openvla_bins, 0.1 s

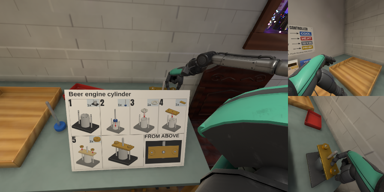R 147 -38 688, -5 76 65, -66 -52 55, 6, tips -2 32 124, 32 62 125, 7 44 71, -10 41 63, -22 40 57. L -500 186 274, -13 2 99, 84 53 10, 96, tips 15 12 123, 21 -106 124, 4 -106 125, -13 -107 122, -28 -104 102. Base. Head -41 37. Camera 555, 6 -75 -66

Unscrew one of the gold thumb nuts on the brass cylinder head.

128 128 128 128 128 128 49 133 127 128 123 129 128 128 128 128 128 128 128 128 128 128 128 128 128 128 128 128 255 128 128 128 128 128 128 128 128 128 128 128 128 128 128 128 128 128 128 128 128
